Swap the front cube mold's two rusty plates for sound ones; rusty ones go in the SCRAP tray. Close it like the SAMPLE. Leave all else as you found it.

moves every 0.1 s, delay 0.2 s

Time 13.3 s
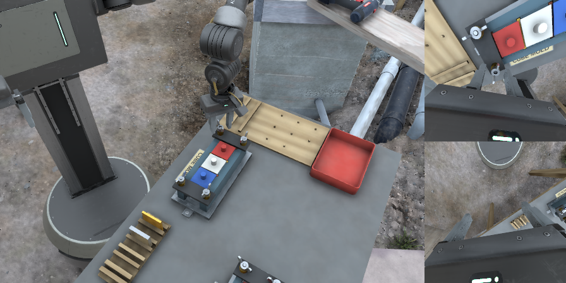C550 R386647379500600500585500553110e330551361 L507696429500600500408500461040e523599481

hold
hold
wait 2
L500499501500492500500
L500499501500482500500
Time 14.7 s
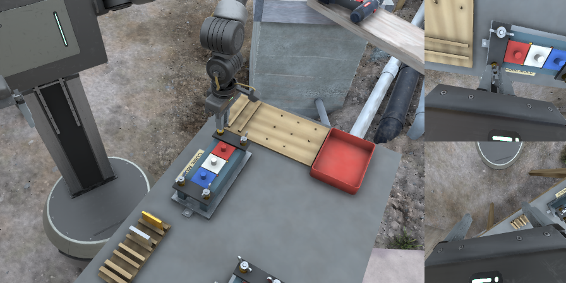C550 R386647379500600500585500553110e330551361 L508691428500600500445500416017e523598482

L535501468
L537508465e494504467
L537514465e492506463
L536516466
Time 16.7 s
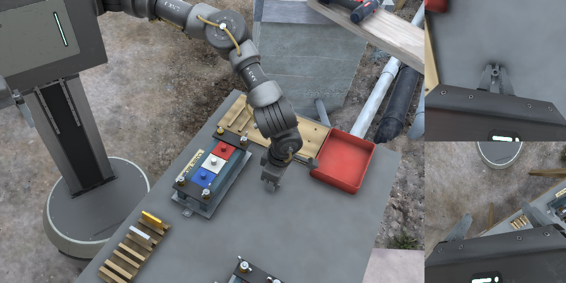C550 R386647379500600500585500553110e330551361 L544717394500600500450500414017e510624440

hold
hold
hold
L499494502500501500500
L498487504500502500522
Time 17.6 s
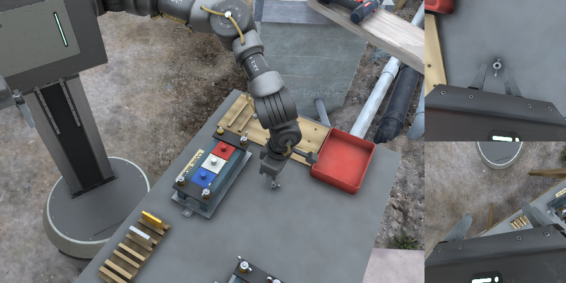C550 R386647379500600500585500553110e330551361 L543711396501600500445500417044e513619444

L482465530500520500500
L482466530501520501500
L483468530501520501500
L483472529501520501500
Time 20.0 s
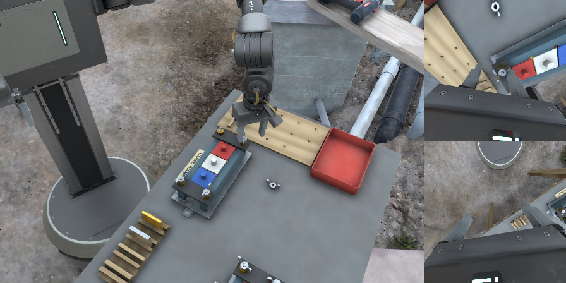C550 R386647380500600500585500553110e330551361 L529694419500600500406500467056e522601475

L518499518
L508499531
L491500535
L477500524
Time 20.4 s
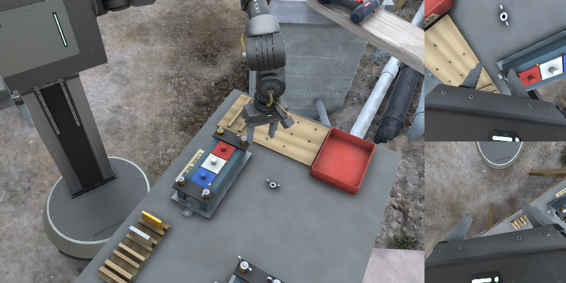C550 R386647379500600500585500553110e330551361 L535694419500600500406500467056e522601474

L471500504
L478499482e496493481
L492499467e494495467
L510498467e494498468
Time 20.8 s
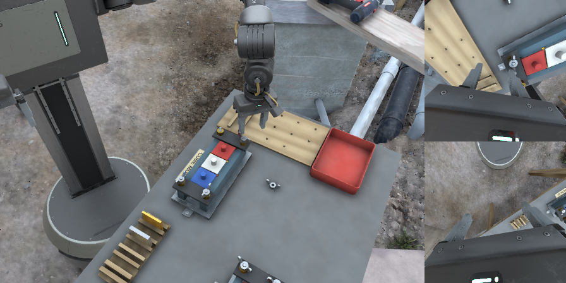C550 R386647380500600500585500553110e330551361 L528694427501600500406500466055e524602484

L525499477e496502478
L528500499e500502498
L521500522e504501519
L505500534e506500533
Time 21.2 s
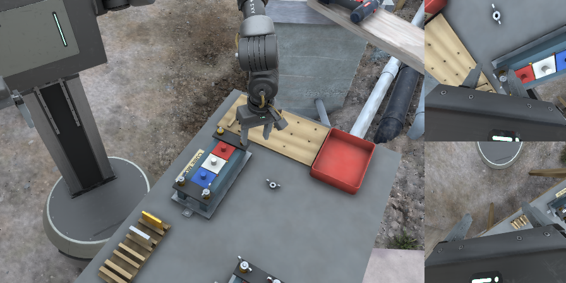C550 R385647379500600500585500553110e330551361 L531693417500600500406500467056e522600473

L487500534e505499535
L474500520
L471499497
L481499477
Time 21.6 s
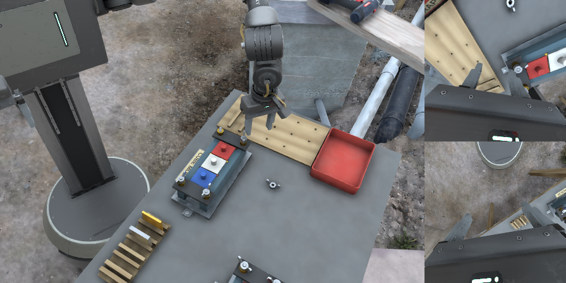C550 R386647379500600500585500553110e330551361 L534694426500600500406500466056e523601482

L497499465
L514499469
L527499482
L527500505
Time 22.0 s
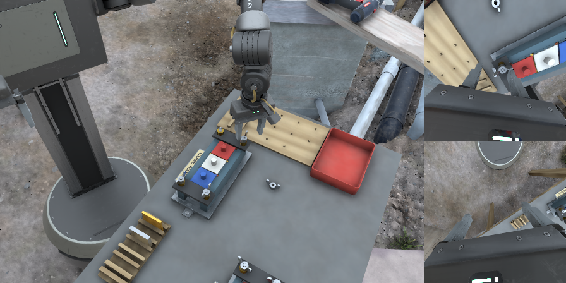C550 R386647379500600500585500553110e330551361 L527693419500600501406500466056e523600477

L517500526
L501500535
L483500531e504497531
L473500515
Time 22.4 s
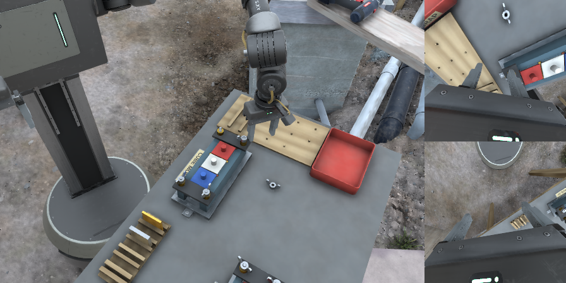C550 R386647379500600500585500553110e330551361 L536693422500600500406500466056e522601476

L472499492
L485499474
L502499464
L518499470
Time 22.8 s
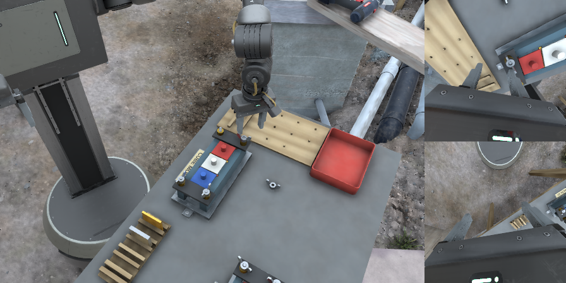C550 R386647379500600500585500553110e330551361 L527693426501600500406501466055e523600483

L528499487
L526500511
L514500530
L497500535
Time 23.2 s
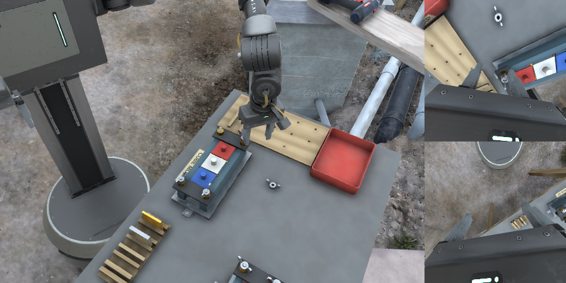C550 R386647379500600500585500553110e330551361 L532693416500600500406500467056e522600472

L479500528
L472499509
L476499486e497495487
L488499473
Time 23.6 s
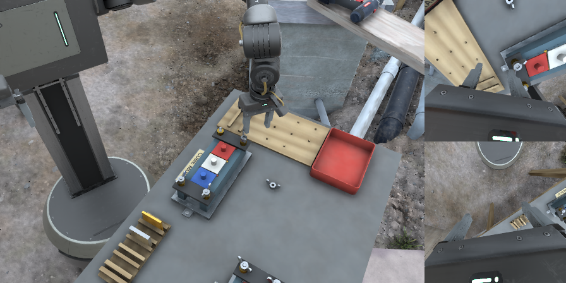C550 R386647379500600500585500553110e330551361 L531693428500600500406500466056e524601483

L501499471
L510499477
L514500487
L511500496
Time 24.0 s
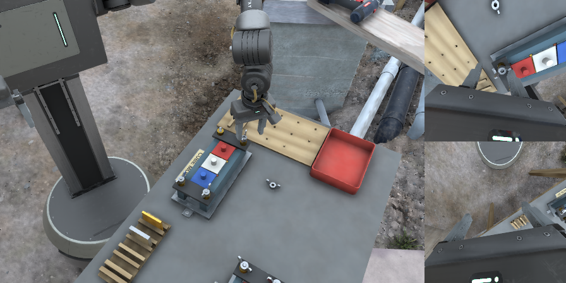C550 R386647379500600500585500553110e330551361 L527692421500600501406501466056e522599476

hold
hold
hold
hold
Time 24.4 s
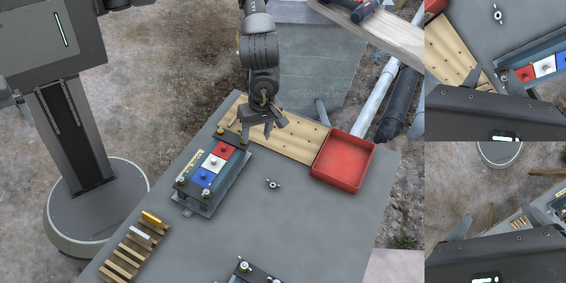C550 R386647379500600500585500553110e330551361 L531692417500600500406500466056e522600473

L489501503500498500500
L479503507500496500500
L480504507500495500500
L489505504500496500500
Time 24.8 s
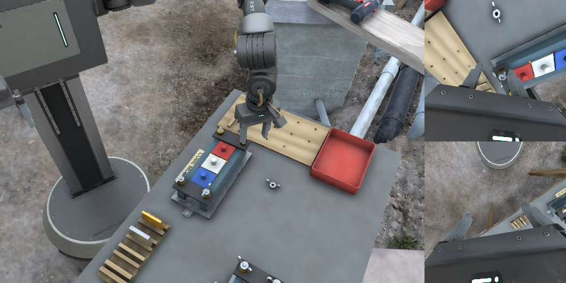C550 R386647379500600500585500553110e330551361 L528693418500600500406500465056e522600474

L494506501500497500500
L496507501500497500500
L497504501
hold
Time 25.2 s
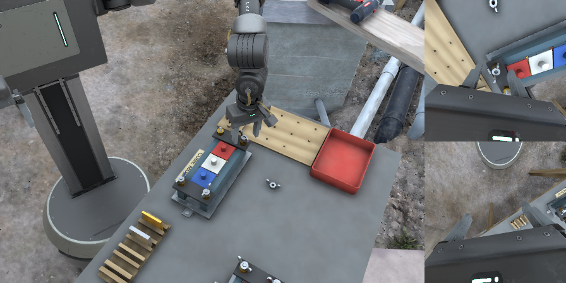C550 R386647379500600500585500553110e330551361 L524695419501600500408500460056e522601475

hold
L500500500500500500460
L500500500500500500460
L500500500500500500460
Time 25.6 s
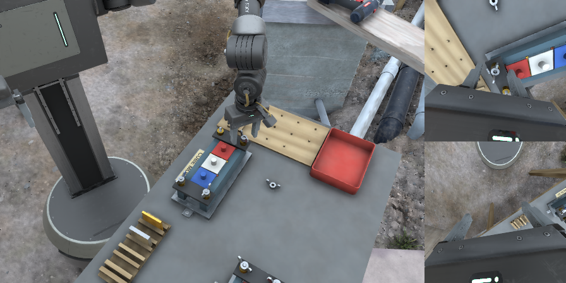C550 R386647379500600500585500553110e330551361 L523695420500600500409500459056e522601475

L500500500500500500460
L500500500500500500467
hold
hold
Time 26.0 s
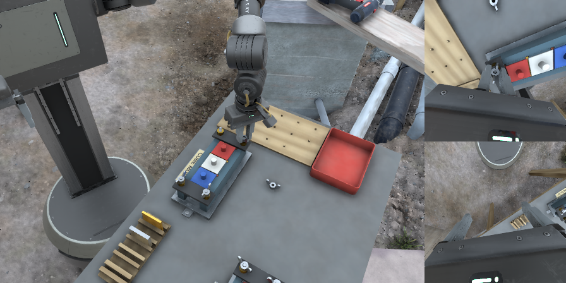C550 R386647379500600500585500553110e330551361 L523695419500600500409500459017e522601475

hold
L500499500500492500500
L500499500500482500500
L500500500500465500500e501502501
L501499500500454501500
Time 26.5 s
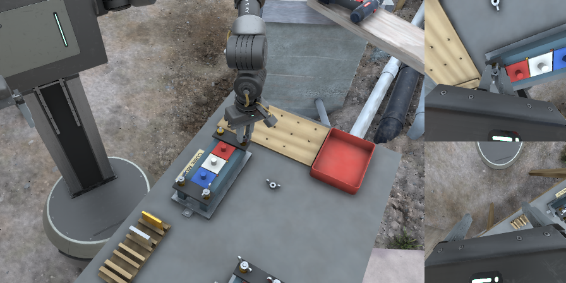C550 R386647379500600500585500553110e330551361 L523695419500600500412500452017e522602475

L501493500500463500500
L501488498500481500500
L504483489499492500500
L508485478500494500500
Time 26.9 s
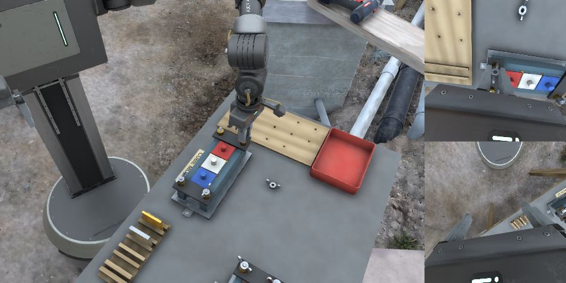C550 R386647379500600500585500553110e330551361 L523695419500600500443500418017e523603476

L511497466500496500500
L514511459
L516523456
L516528456e483518450
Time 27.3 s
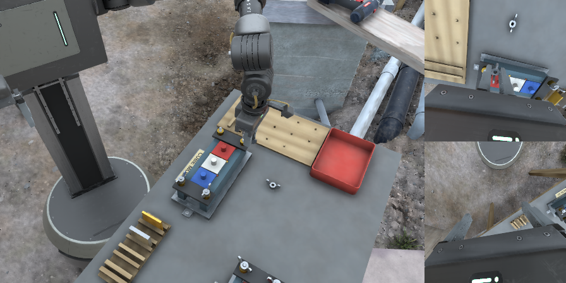C550 R386647379500600500585500553110e330551361 L527690410500600500451500413017e521601469

L515531458500501499500e479523448
L515530460e475527448
L512528465499502499500e475533456
L510526473
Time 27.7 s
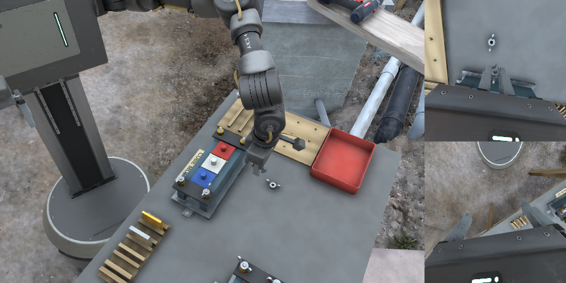C550 R386647379500600500585500553110e330551361 L533701393499600501451500413017e514608449

L507525482
L505523488
L503519493
L501516497
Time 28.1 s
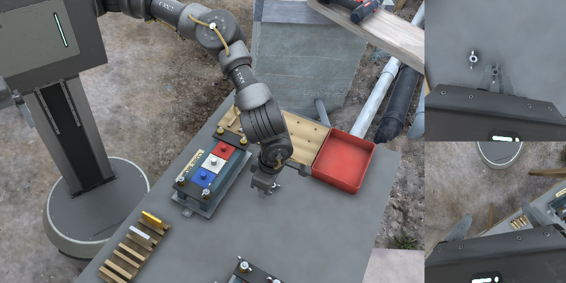C550 R386647379500600500585500553110e329551361 L536712382500600500450500413017e505620434

hold
L500504501500500500517
hold
hold
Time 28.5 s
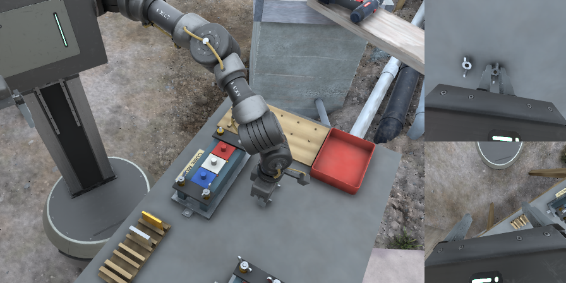C550 R386647379500600500585500553110e329551361 L537717381500600500450500414017e502626430

hold
hold
hold
hold
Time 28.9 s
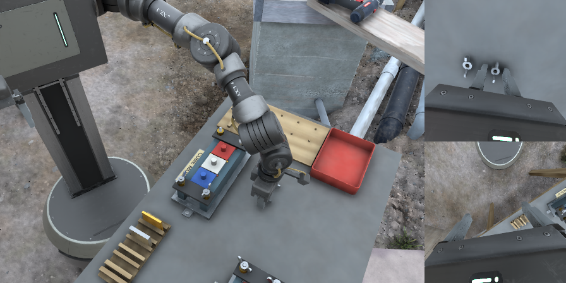C550 R386647379500600500585500553110e329551361 L537717381500600500450500413034e502626430

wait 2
L499494501
L497488503
L493480509
L486475516
L479471525
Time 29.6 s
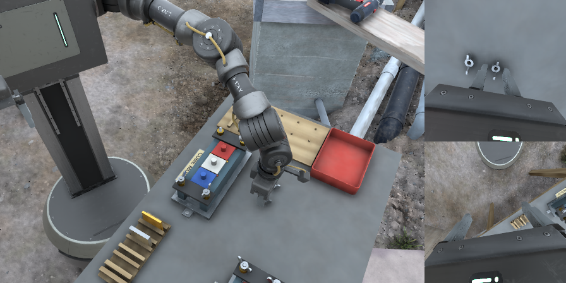C550 R386647379500600500585500553110e329551361 L536715382500600500450500413034e503624431

L474471530
L471472534
L469474535
L469476536e514481537
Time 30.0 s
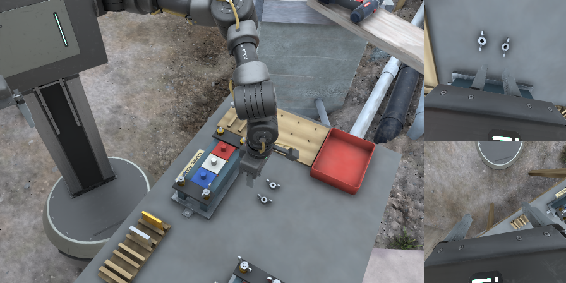C550 R386647379500600500585500553110e329551361 L528703392501600499450500414034e513613446

L471480534e509478531
L473487531e506482526
L475495529
L480506523
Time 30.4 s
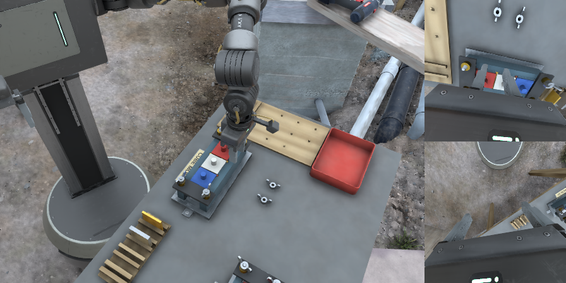C550 R386647379500600500585500553110e330551361 L516694405501600499450500414034e519605461

L486515516501500501500
L493519508
L498517504
L500510501
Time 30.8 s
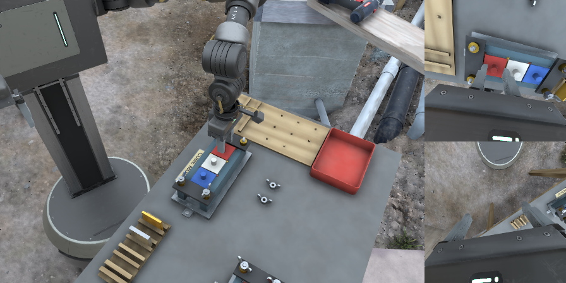C550 R386647379500600500585500553110e329551361 L509697413501600499450500414034e521604468

hold
hold
L500499500500500500466
L500500500
hold
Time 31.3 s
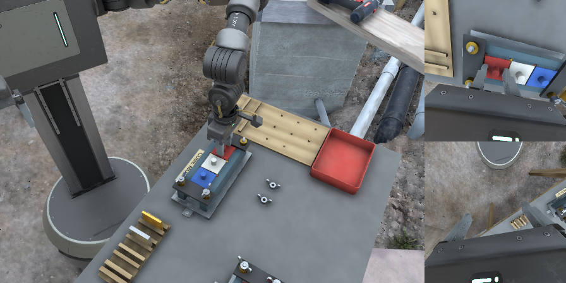C550 R386647379500600500585500553110e329551361 L509700414500600500450500414034e522607468

hold
hold
hold
hold
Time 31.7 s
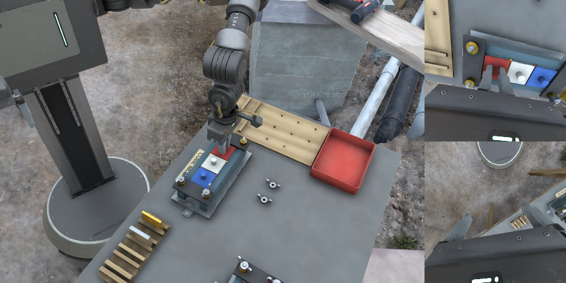C550 R386647379500600500585500553110e330551361 L509700414500600500450500414015e522607468

hold
L500493500
L501486499
L509477494
L519473488
L531473480
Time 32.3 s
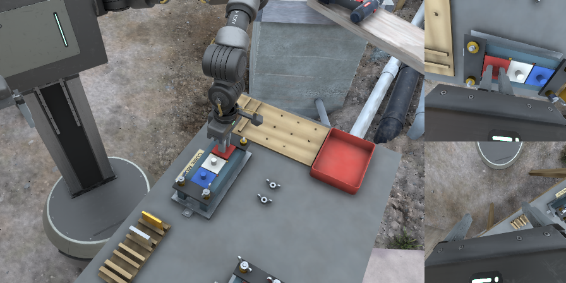C550 R386647379500600500585500553110e329551361 L509698414500600500450500414014e522606468

L538479476
L537495477e492496478
L530511481
L521523488
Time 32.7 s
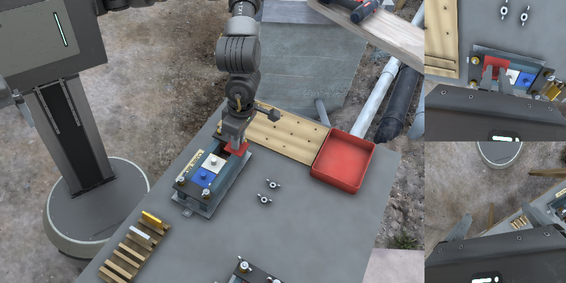C550 R386647379500600500585500553110e329551361 L517689408500600500450500414014e520601465

L513528493
L507528496
L505527498
L503526499
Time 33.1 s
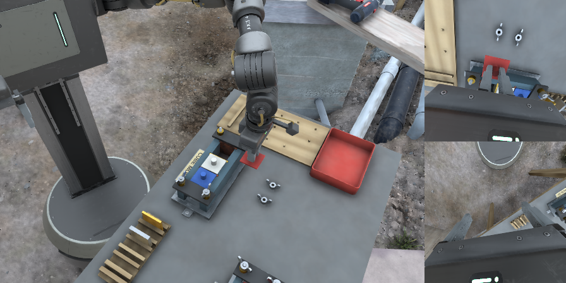C550 R386647379500600500585500553110e330551361 L528693401500600500450500414014e518605458

L502525499
L501523499
L501522499
L500519500
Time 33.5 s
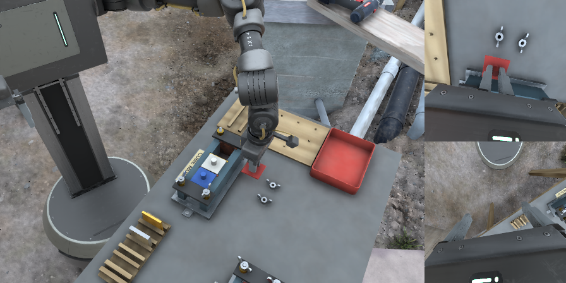C550 R386647379500600500585500553110e330551361 L530705400500600500450500414014e518611455

L500515500
L500509500
L500503501500500500520
L500500501
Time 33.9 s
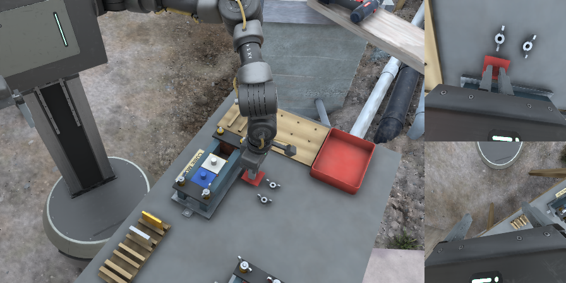C550 R386647379500600500585500553110e330551361 L530713400500600500450500414014e517616454

hold
hold
hold
hold
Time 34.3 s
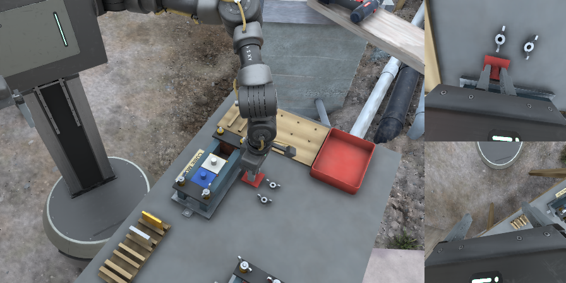C550 R386647379500600500585500553110e330551361 L530714400500600500450500414029e517617454

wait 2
L499495500
L497488500
L491479500
L485473501
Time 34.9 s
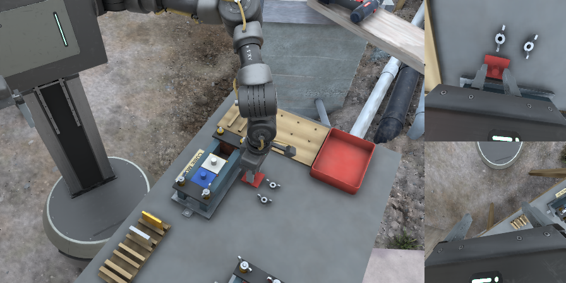C550 R386647379500600500585500553110e330551361 L530713400500600500450500414034e517617454

L476470502e501478508
L470469502e500477507
L464471502e499480505
L461475502e498484502
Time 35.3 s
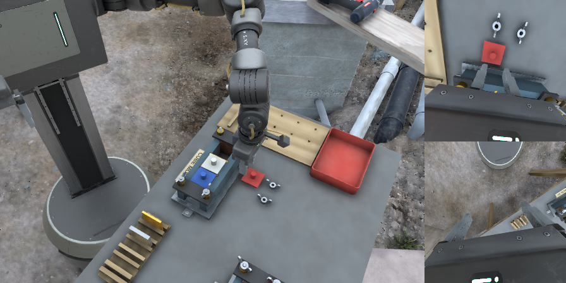C550 R386647379500600500585500553110e330551361 L523702401500600500450500414034e518610456

L460483502
L463491502
L473505502
L482515501
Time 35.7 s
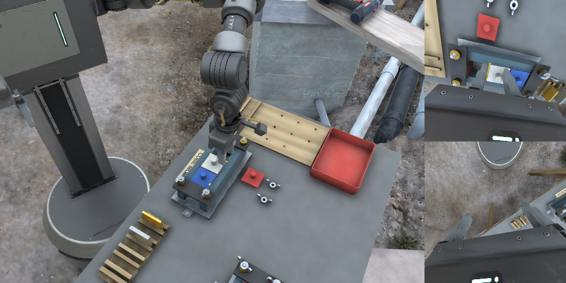C550 R386647379500600500585500553110e330551361 L508694401501600500450500414034e518603458

L491519501
L497516500
L500509500
hold
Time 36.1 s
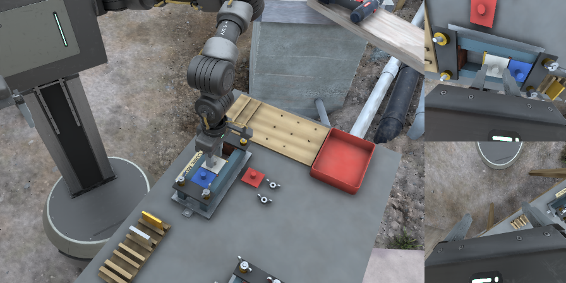C550 R386647379500600500585500553110e330551361 L502699402500600500450500414034e517606456

hold
L500500500500500500466
hold
hold
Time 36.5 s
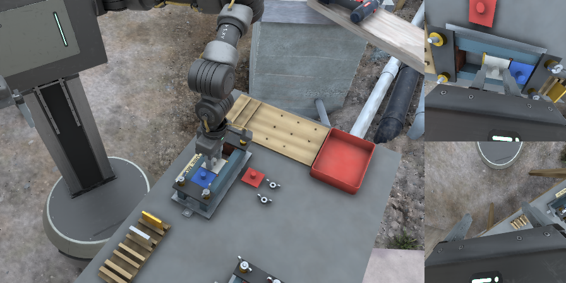C550 R386647379500600500585500553110e330551361 L501700402500600500450500414034e517607455

hold
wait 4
L500493500
L502487498
L512480491
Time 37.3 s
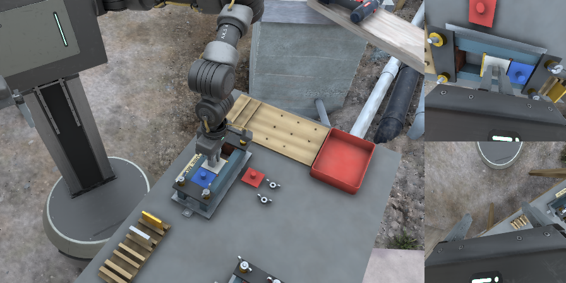C550 R386647379500600500585500553110e330551361 L502700402500600500450500414014e517607455

L523479483
L533483475
L538492472
L534506475e489503478
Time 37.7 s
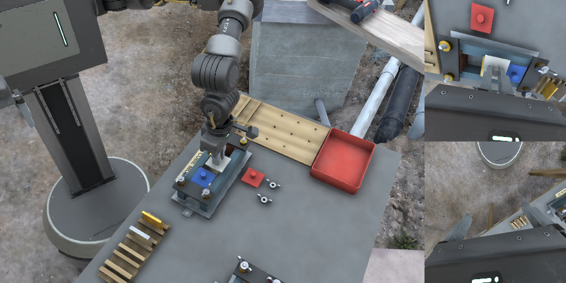C550 R386647379500600500585500553110e330551361 L506694398500600500450500414014e516604454

L526518481
L516525488
L510527493
L506527496
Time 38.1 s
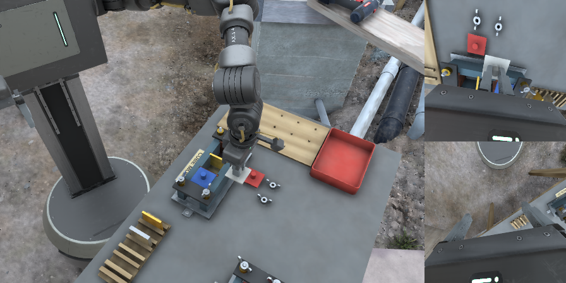C550 R386647379500600500585500553110e330551361 L519695389500600501450500414014e512605446

L504526498
L502524498
L500523500
L500520500
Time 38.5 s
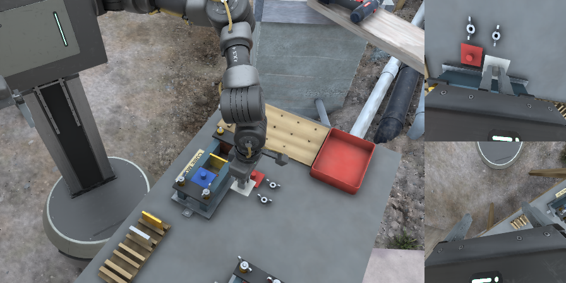C550 R386647379500600500585500553110e330551361 L522705386500600500450500414014e511612442

L500515500
L500509500
L500503500499500500520
hold
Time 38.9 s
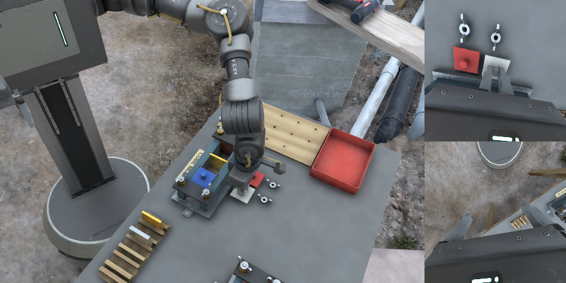C550 R386647379500600500585500553110e330551361 L522713386500600500450500414014e510618440

hold
hold
hold
hold
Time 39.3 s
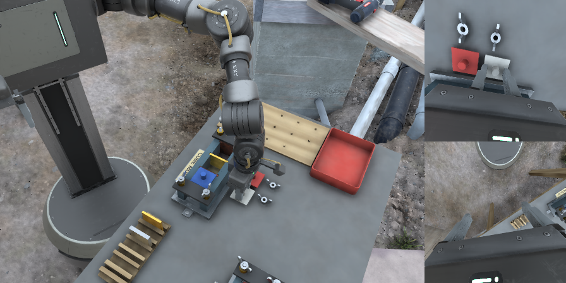C550 R386647379500600500585500553110e330551361 L522714386500600500450500414034e510618441

L500495500
L498488501
L492479501
L485472502
L476469503
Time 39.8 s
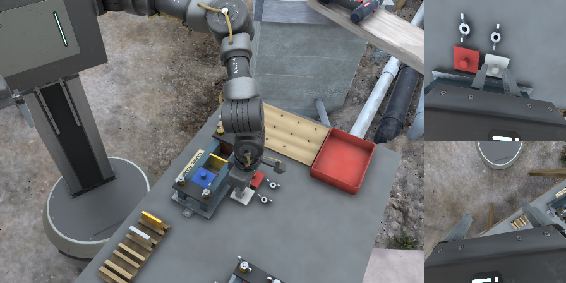C550 R386647379500600500585500553110e330551361 L522711386500600500450500414034e511617441

L470469504
L465471505
L462474505e498479503
L462482505
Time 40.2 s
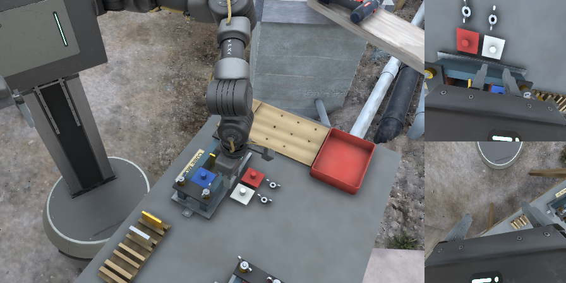C550 R386647379500600500585500553110e330551361 L512699387500600499450500414034e512609445

L464491505e495488496
L473506504e495495494
L484517502e496502493
L493520501
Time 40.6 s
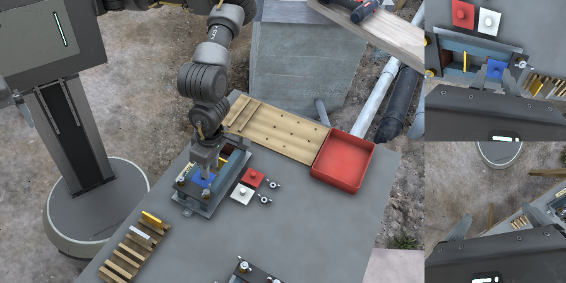C550 R386647379500600500585500553110e330551361 L497693389501600499450500414034e511603445

L498516500
hold
hold
hold
